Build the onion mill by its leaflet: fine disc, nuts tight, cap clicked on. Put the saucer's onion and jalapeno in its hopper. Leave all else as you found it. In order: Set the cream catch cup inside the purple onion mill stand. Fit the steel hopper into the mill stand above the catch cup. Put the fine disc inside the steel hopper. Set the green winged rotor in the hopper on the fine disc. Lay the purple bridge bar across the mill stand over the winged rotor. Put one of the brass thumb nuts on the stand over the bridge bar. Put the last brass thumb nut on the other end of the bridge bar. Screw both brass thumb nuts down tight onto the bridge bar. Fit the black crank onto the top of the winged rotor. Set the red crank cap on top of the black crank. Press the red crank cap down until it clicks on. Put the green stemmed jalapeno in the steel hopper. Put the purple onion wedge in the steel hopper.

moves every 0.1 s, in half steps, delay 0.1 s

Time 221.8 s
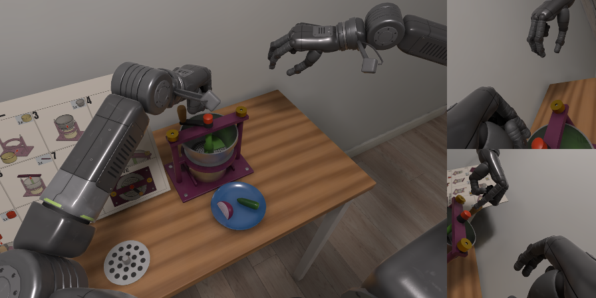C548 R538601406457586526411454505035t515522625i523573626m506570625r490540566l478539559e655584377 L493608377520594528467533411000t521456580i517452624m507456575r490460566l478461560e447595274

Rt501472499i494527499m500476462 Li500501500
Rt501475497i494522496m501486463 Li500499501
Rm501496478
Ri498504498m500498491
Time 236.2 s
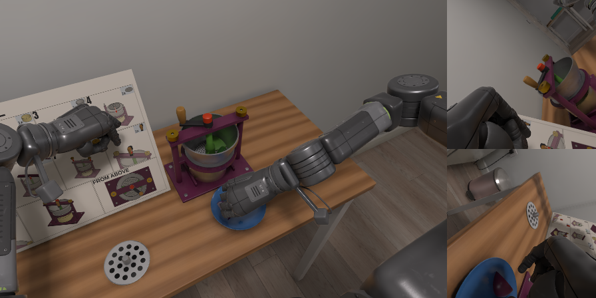C548 R510652341473587542416500445022t515521624i516572626m506544574r490540566l479539560e606604380 L446616356518587547432545442000t521456580i518452625m507456575r490460566l478461560e444602252

R491530515
R493530513t500503500i500496500
R494526512t500506500i500494500
R496522511i500493499
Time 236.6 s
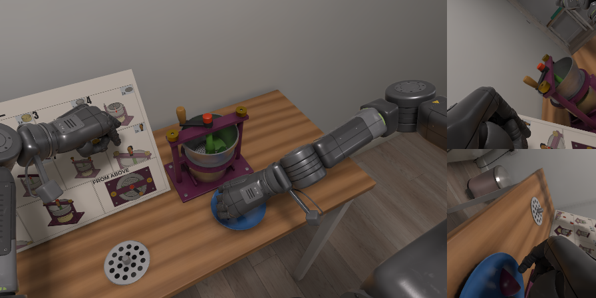C548 R508658343472587542416499445021t515521624i516571626m506544574r490540566l479539560e607607379 L446616356518587546432545442000t521456580i518452625m507456575r490460566l478461560e444602252

Rt500505500i500493499
R500504503t500504500i500494500
Rt500504500
Rt500501500i500499500
